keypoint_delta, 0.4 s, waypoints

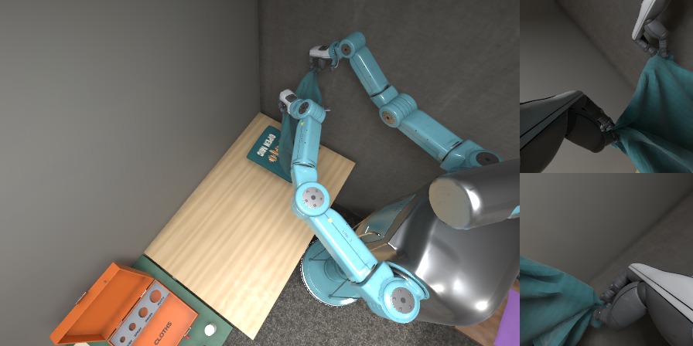R 211 808 856, -7 99 8, -69 -11 71, 0, tips 15 28 124, 21 43 123, 4 44 124. L 83 800 646, -14 96 26, 48 30 -83, 0, tips 17 -35 124, 22 -50 126, 4 -46 125. Base. Camera 1385, -2 91 42, 100 2 0

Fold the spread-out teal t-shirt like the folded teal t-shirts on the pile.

R500500500504500497498499503t505540481i497478486m501490493 L500500500t504459478i495530483m502513492 B500500500
